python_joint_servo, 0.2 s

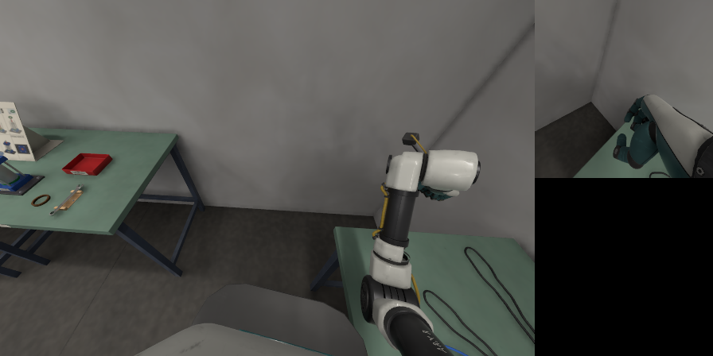R joints 28 8 114 -20 -109 50, 488 -339 249, 20 8 -98, 51 -86 3, 12, tips 17 28 107, 17 67 108, 6 44 74, -10 40 67, -21 39 60. Torso joints 440. Base. Head 12 48. Camera 69 13 682, 66 14 -74, 21 -98 0
arm.servo_j([0.482, 0.146, 1.987, -0.342, -1.897, 0.865])
arm.gripper.move(0.012)
arm.move_thumb(0.017, 0.028, 0.107)
arm.move_index(0.017, 0.067, 0.108)
arm.move_middle(0.006, 0.044, 0.074)
arm.move_ring(-0.010, 0.040, 0.067)
arm.move_little(-0.021, 0.039, 0.060)
torso.move(0.440)
base.move(0.000, 0.000, 0.000)
head.move(0.212, 0.834)

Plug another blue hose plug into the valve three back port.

arm.servo_j([0.444, 0.249, 2.069, -0.116, -1.906, 0.662])
arm.move_thumb(0.017, 0.027, 0.107)
arm.move_middle(0.006, 0.043, 0.074)
arm.move_ring(-0.010, 0.040, 0.066)
head.move(0.210, 0.833)
